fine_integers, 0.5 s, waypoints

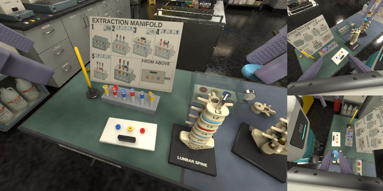R 322 -148 340, 9 49 -87, 99 -17 0, 30. L 310 191 343, 45 -42 -79, -69 -73 0, 106. Base. Head 5 46. Camera 150 7 441, 69 6 -72, 9 -100 0
32200,-14797,33988,-21052,-17718,-5671,3024,30991,19078,34324,25675,-10182,8804,10609,0,0,0,883,8065

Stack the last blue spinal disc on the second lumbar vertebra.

33698,-13631,31368,-20724,-18025,-5594,0,30990,19081,34320,25677,-10182,8797,10609,0,0,0,883,8065
